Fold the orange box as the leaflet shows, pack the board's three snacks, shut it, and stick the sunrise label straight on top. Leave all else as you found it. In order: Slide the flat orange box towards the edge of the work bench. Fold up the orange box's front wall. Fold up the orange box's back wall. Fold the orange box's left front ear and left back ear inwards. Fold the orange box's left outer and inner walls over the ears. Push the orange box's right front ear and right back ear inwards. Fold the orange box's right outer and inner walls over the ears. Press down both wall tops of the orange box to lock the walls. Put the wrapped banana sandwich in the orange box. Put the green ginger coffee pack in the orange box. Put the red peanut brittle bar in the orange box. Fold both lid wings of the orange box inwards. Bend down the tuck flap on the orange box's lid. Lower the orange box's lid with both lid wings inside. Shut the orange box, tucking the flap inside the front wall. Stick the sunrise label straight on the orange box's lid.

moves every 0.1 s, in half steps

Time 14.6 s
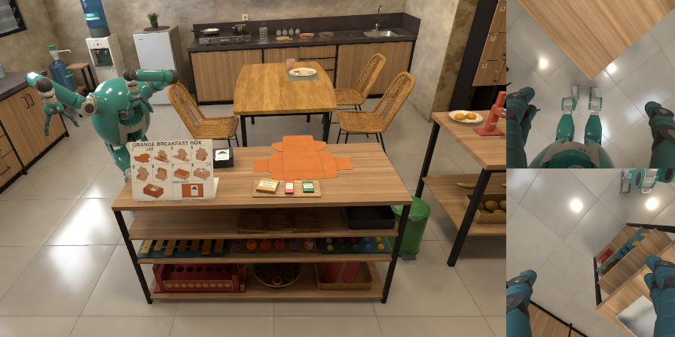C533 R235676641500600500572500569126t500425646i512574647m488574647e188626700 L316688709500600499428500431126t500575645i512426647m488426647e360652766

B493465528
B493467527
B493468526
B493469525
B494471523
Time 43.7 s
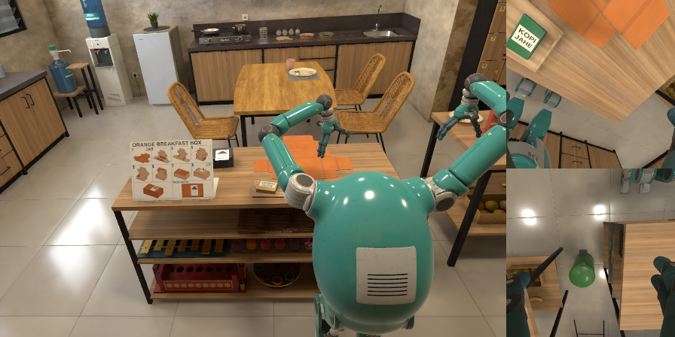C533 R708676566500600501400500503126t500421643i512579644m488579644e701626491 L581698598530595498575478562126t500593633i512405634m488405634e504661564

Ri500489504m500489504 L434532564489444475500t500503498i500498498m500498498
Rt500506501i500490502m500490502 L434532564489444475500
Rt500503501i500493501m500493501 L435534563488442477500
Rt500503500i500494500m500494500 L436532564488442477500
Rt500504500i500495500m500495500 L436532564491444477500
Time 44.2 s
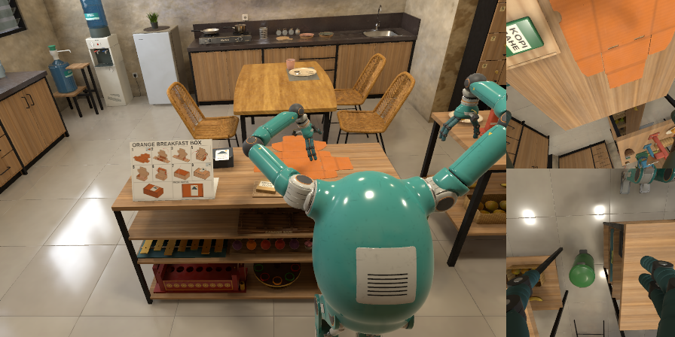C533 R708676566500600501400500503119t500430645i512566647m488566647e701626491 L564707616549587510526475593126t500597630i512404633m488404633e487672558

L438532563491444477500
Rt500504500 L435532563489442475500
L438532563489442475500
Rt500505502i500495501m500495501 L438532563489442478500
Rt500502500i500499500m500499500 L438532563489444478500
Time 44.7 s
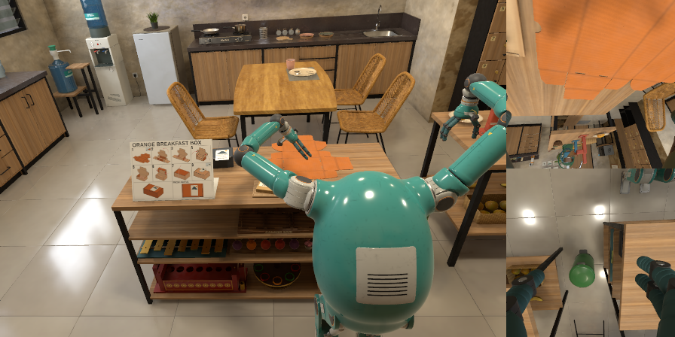C533 R708676566500600501400500503111t500435646i512563647m488563647e701626491 L548715632556578529474484595126t500597630i512404633m488404633e477679552

Rt500504501i500496501m500496501 L438532563489444475500
Rt500500499i500502499m500502499 L438532563489442475500
Ri500502500m500502500 L438532563489442478500
L439532564489442478500
L444530558489446478500e505508504
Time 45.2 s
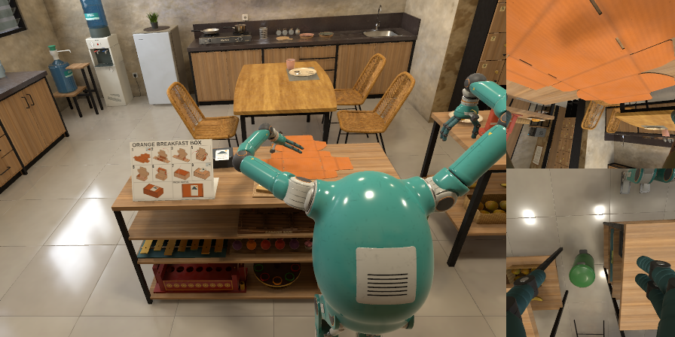C533 R708676566500600501400500503109t500436645i512563647m488563647e701626491 L529724651550569553423507564126t500597630i512404633m488404633e475684550

L465520536495466488500e503502503
Le500498500
hold
L500496500501500498500
hold
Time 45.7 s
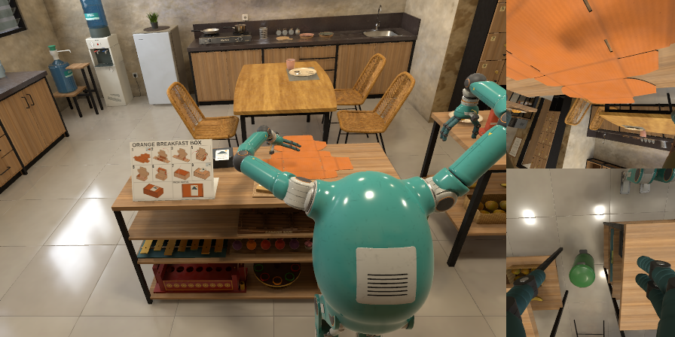C533 R708676565500600501400500503110t500436645i512563647m488563647e701626491 L526726654547568557418511556126t500597630i512404633m488404633e476684550

hold
hold
R503502500
R507504498502496501500
R513508497503492503500
R518514497503490503500
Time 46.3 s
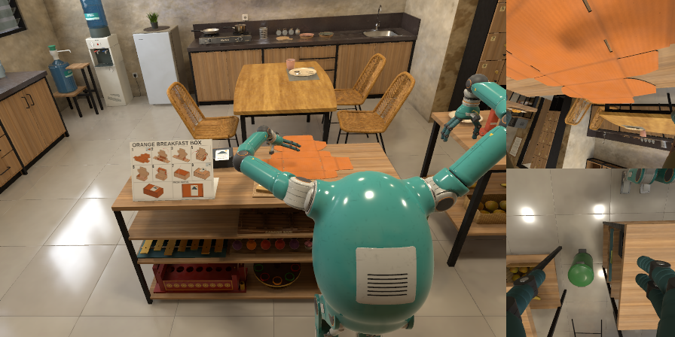C533 R710676565499600502400499500110t500436645i512563647m488563647e703628491 L526726654547567557418511556126t500597630i512404633m488404633e476684550

R523520498506486502500
R525526498507482504500
R527532499506476505500
R526540503506472505500
R521550509509468505500e539546494
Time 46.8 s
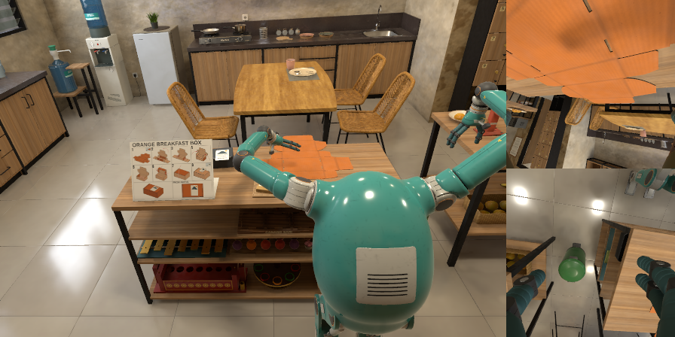C533 R716684565494600507402495480110t500436645i512563647m488563647e710635488 L526726654547567557418511556126t500597630i512404633m488404633e476684550

R513556516510462503500e543554499
R505560522510456503500e539560506
R493566530512450502500e535564514
R478568542514446502500e531566526
R463566550514440502500e526566537
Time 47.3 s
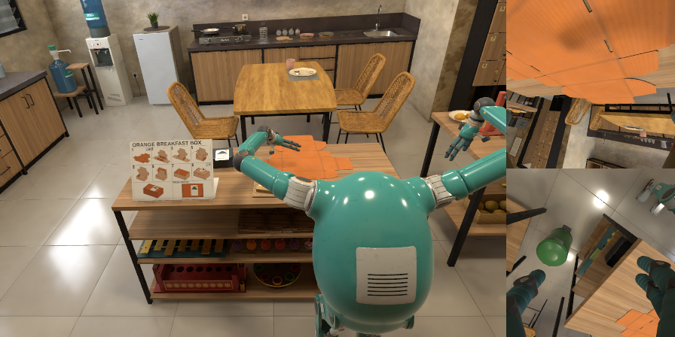C533 R715701573486598514420497440110t500436645i512563647m488563647e721652490 L526726654547568557418511556126t500597630i512404633m488404633e476684550

R448570556513434500500
R433572559511430499500e510564566
R419576560507426498500e500566581
R404566563507420495500e487554591
R394558562508418494500e474544598
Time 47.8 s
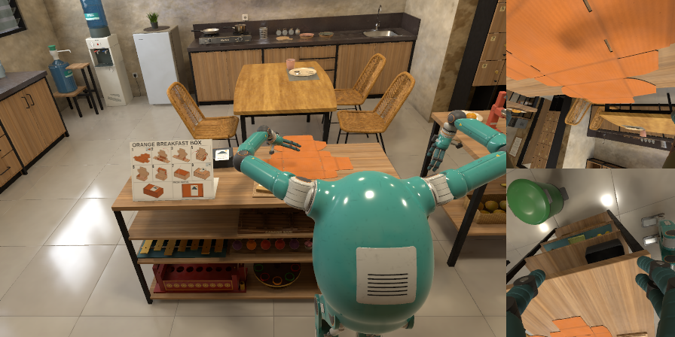C533 R695721589479597510477505403110t500436645i512563647m488563647e722670510 L526726654547568557418511556126t500597630i512404633m488404633e476684550

R383544559509416489500e464532600
R379534555511416486500e452520598
R378520550511416483500e443506593
R382510542511418481500e438492584
R388504535512422479500e435484576
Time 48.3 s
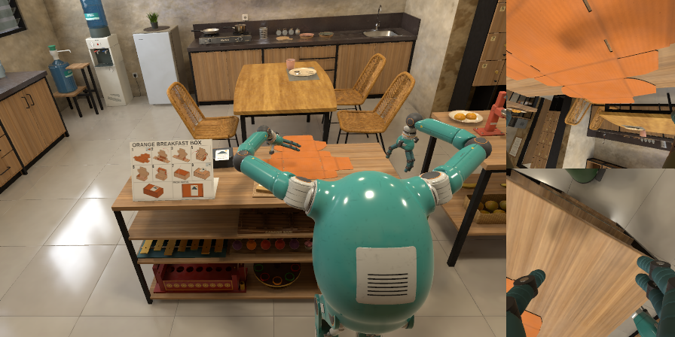C533 R662729604488599505555510417110t500436645i512563647m488563647e708674537 L526726654547568557418511556126t500597630i512404633m488404633e476684550

R396496531512426476500e431478567
R406492526512430473500e431474558
R417488522510436475500e435474547
R428484518509444476500e437468539
R439484514509452476500e444470529
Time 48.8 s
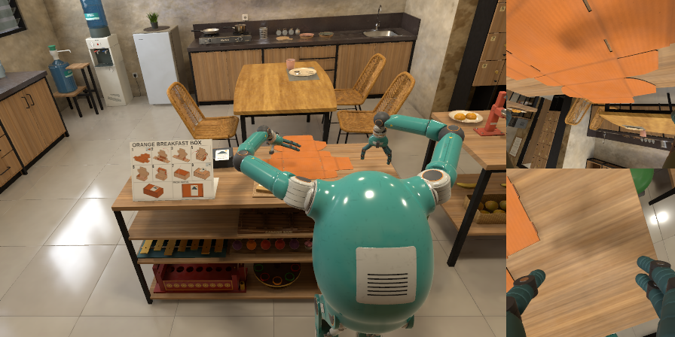C533 R639726610505599512593499463110t500436645i512563647m488563647e689667552 L526725654547568557418511556126t500597630i512404633m488404633e476684550

R450486510509460479500e454472521
R460488508507468482500e462476515
R471486507506476487500e470480511
R481492505503484490500e479490506
R492498501501492496500e492496504
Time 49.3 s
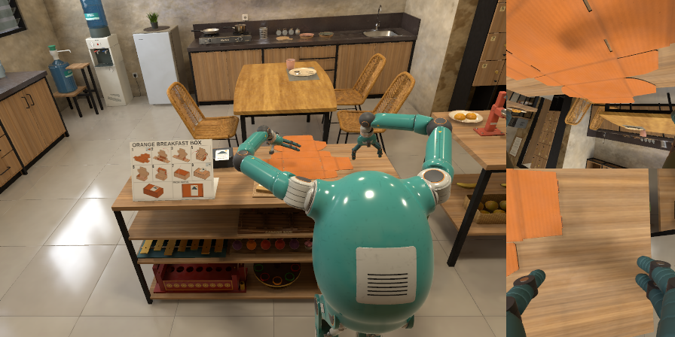C533 R628723613518596523598483495110t500436645i512563647m488563647e679661556 L526725654547567557418511556126t500597630i512404633m488404633e476684550

hold
hold
R500500500
hold
R492510506 L499512502
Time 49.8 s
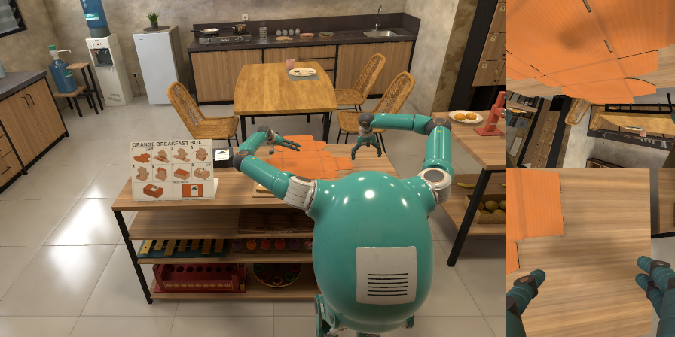C533 R627722613518596523598483496110t500436645i512563647m488563647e679661556 L526726654547567557418511556126t500597630i512404633m488404633e476684550

R472538521500498500500 L496544507
R455564535 L494574513500498500500
R448574540500498500500 L493582515
R452570536 L493574512500498500500
R465560526503498500500 L496560507
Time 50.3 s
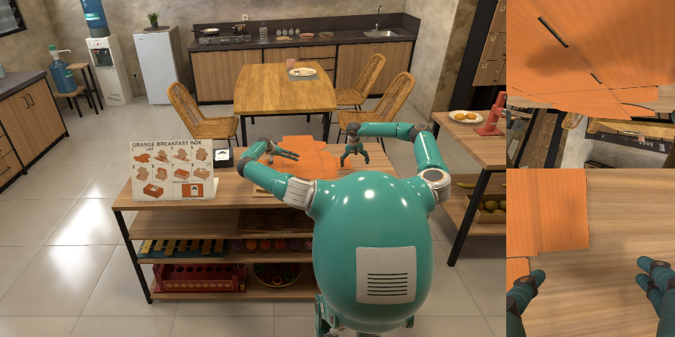C533 R615740622517596523598483498110t500436645i512563647m488563647e666670563 L524744657547568557417511555126t500597630i512404633m488404633e479693552

R478552518 L499548502500498500500
R490544509 L500538500
R496536502500500500500 L500530500
R500518500 L500516500
hold
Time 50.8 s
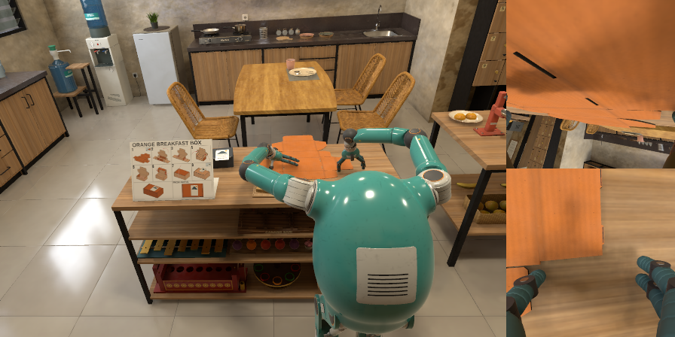C533 R613747624516596525599484498109t500437645i512563647m488563647e662676565 L524751657546567558417509554126t500598630i512404633m488404633e481698553

Rt500499500
L500508500t500499501
R499508502 L503506497
R495504506 L509504489
R504500508t500498501 L527500483
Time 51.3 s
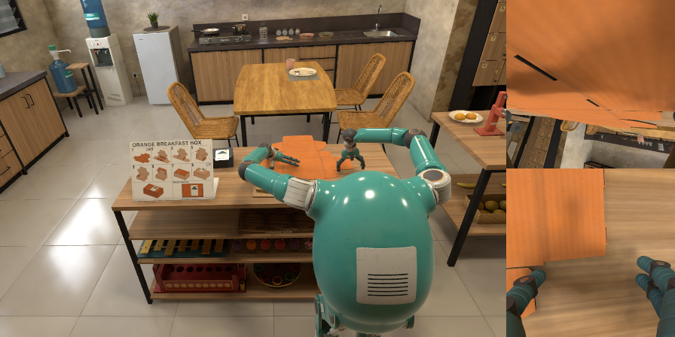C533 R613747625516596524599484498109t500437645i512563647m488563647e662676565 L525751656545568558417509554126t500599629i512404633m488404633e480697552

R539500504 L557500488t500497502
R574500499 L584500492
R591502497 L596500494
R589502496 L595500495t500496503
R588502495t500502500e562488476 L592500496498502499500
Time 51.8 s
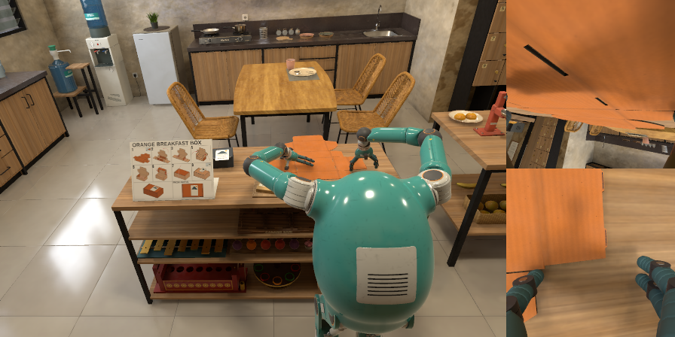C533 R630747624517596524599483498112t500434646i512563647m488563647e675675561 L545751655546568558417510554126t500598629i512404633m488404633e486695557

R588502495e559486473 L592502496
R588502495498502499500t500502500 L593502497t500496503
R589502496t500502500 L593502497
R589502496 L592502496t500495503
R588502495 L592502496
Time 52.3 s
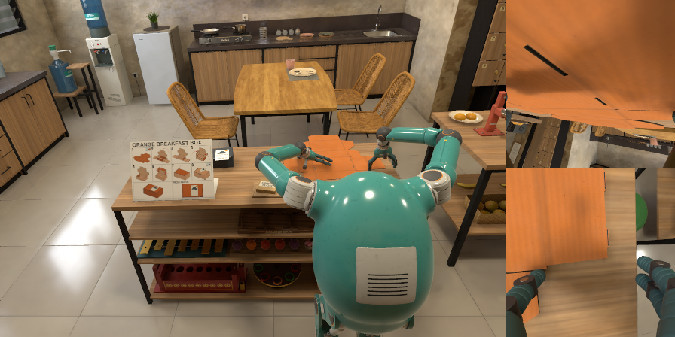C533 R655747623517596524599483498109t500436646i512563647m488563647e691673552 L570751654546568557417510555126t500598629i512404633m488404633e499694563

R585502495 L591502497
R585502495 L590502494498502499500e564500520
R584502492 L588502488
R584502487498502499500t500499500 L585500479497504500500t500499500i500501500m500501500
R580502476 L579500467496506502500t500497502i500503502m500503502
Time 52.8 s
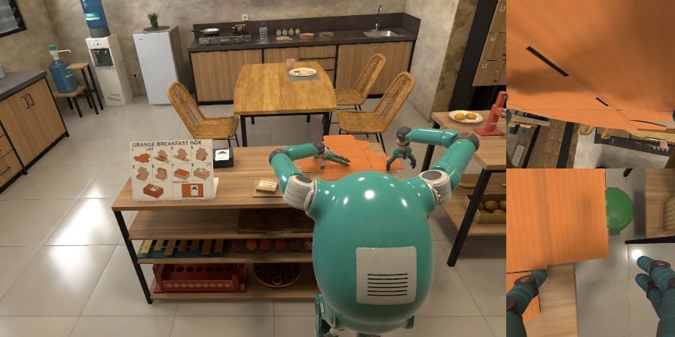C533 R678747621517596523599483497109t500437646i512563647m488563647e703672543 L594751651546569556418510556126t500598629i512405633m488405633e515694568

R575500466496502499500t500498499 L574500455496508502500t500493505i500507504m500507504
R571500458493502499500 L566500446493510502500t500486510i500511507m500511507
R565500450493502499500 L552500437492512504500t500485510i500512507m500512507
R551500441490502500500 L536500428491514505500t500479511i500515507m500515507e500484503
R536500434487502500500t500497500 L521502421488516508500t500483509
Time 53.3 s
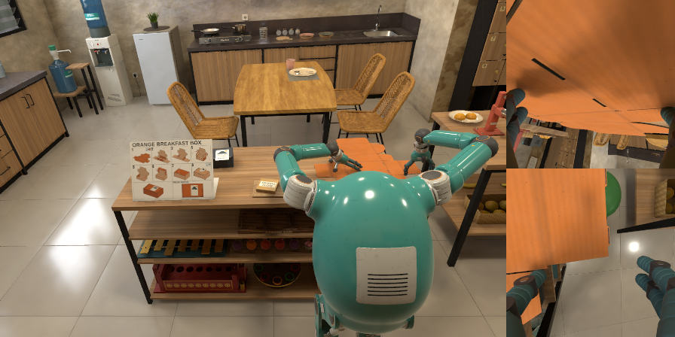C533 R698747606518597516598482497108t500437645i512563647m488563647e713670530 L611750634548574547424509564126t500586637i512421642m488421642e520692569

R523500428486502501500 L505502416485518508500t500489506i500505502m500505502
R513500422484502500500e519484461 L493504411485520508500t500505499i500491497m500491497
R505500419482504500500e516480462 L488504412485522508500t500505499i500489496m500489496
R502500419483504502500 L482504415485522511500t500503501i500494498m500494498
R501500420482504500500t500501500 L480502418487522513500
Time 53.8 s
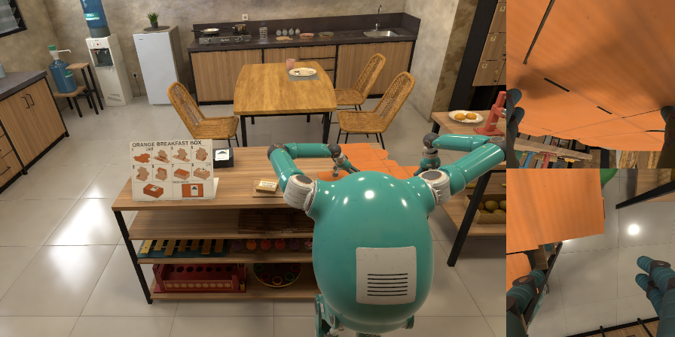C533 R701747584517598501598483497111t500435645i512563647m488563647e718666519 L609750610547583529437508577126t500590637i512415640m488415640e513687568

R499502423482504500500 L480500421487522513500t500494504i500503502m500503502e481476497
R497502425482502500500 L479500422487522515500t500492504i500503502m500503502
R497502425480502502500 L479498422487522515500t500489506i500505503m500505503
R497500425480504502500 L479498422489522514500t500489506i500501501m500501501
R497502425482504500500 L480498424489520514500t500484507i500506502m500506502
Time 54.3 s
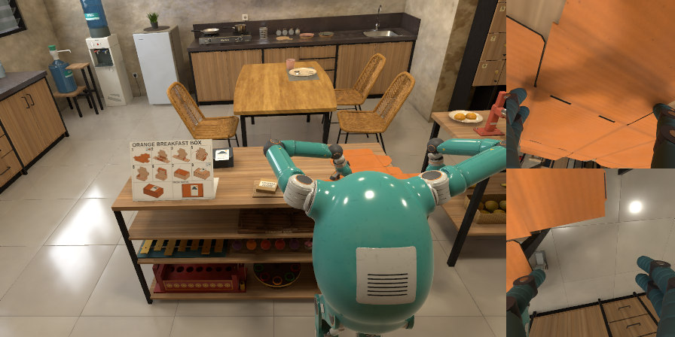C533 R700748562517597483598483497110t500436646i512563647m488563647e721665510 L603749588539591513452508588126t500582642i512419642m488419642e509682568

R498502428484504500500 L483500426489518514500t500475509i500513505m500513505
R497502432486502501500 L485502430490518512500t500475508i500515505m500515505
R496502439489502501500 L488504433491514508500t500501500i500496499m500496499
R496500445492502501500t500497500 L493506437491510505500i500495499m500495499e500494500
R497500451 L493508442492506504500t500507497i500494499m500494499e500494500
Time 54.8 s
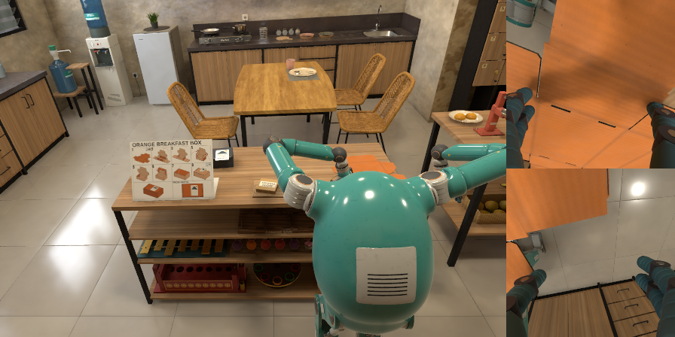C533 R699748545516595473598483497109t500437646i512563647m488563647e723663501 L600749570531595504463509593126t500579644i512423645m488423645e509678568

R499490457497502500500t500497500 L493496455495504503500
R499462473499504502500t500499500 L493466484
R492442494499512504500 L492444516497504503500t500495502i500505501m500505501
R474450515500530510500t500501500 L486448548499510507500t500496502i500512501m500512501
R455468533500548516500 L482464571501516511500
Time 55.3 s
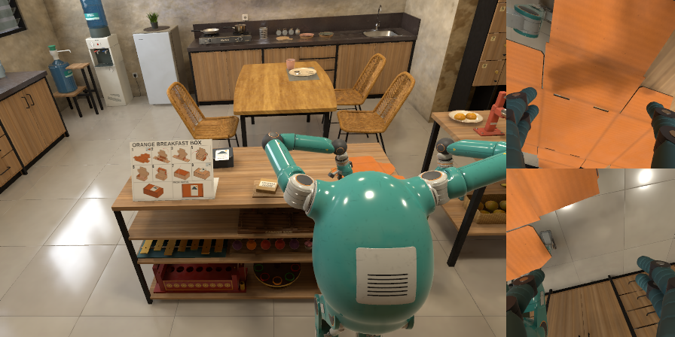C533 R695737542506596471597488480111t500435646i512563647m488563647e724661494 L597739573527596501469508595126t500576645i512431647m488431647e508672567

R442480545502558520500 L479474584501520514500t500500501i500513500m500513500
R438484547502562520500 L478476586503522515500i500512500m500512500
R436484546502564520500 L478476586504522517500i500512500m500512500
R435486544503564521500 L478478586503522518500i500512500m500512500
R435486544503566521500 L478478589503522518500i500512500m500512500
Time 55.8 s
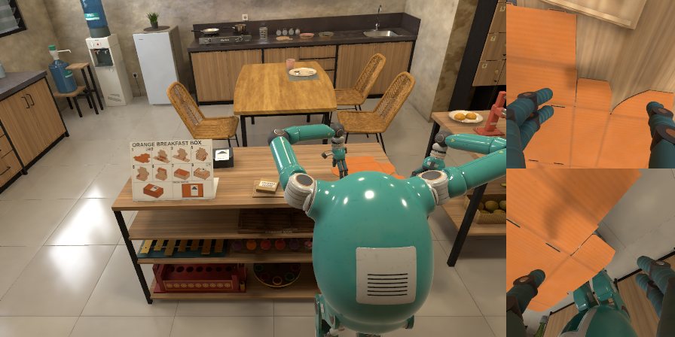C533 R679733554475594478574504433110t500436646i512563647m488563647e723661499 L591733594513599499486503599113t500577645i512447646m488447646e514670568

R435486544503564521500 L478478589504522517500t500492502i500503500m500503500
R435486544503564521500 L477480587504522517500t500497500i500501500m500501500
R435484544503564518500 L480482574504520514500t500491500i500504500m500504500
R436484543503564518500 L488490542t500490499
R434486542503566521500 Lt500485499
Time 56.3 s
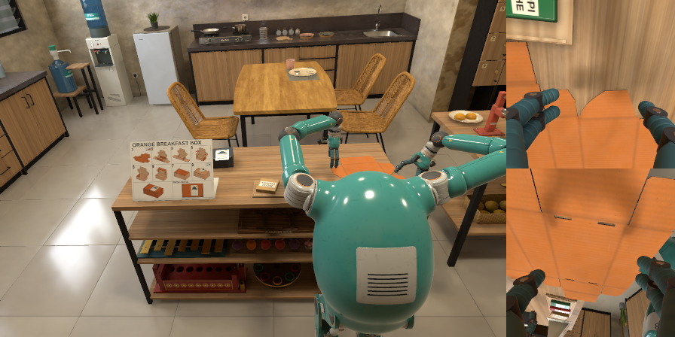C533 R660729567452588504521515403110t500436646i512563647m488563647e723661499 L585728614501600499503501600095t500567646i512455646m488455646e526669569

R434486542503566521500 L499500502502500501500t500485499
R441488537503556518500 Lt500485499
R465494520501532511500 Lt500487500
R489498507 Lt500492501i500507500m500507500
Lt500502500i500501500m500501500
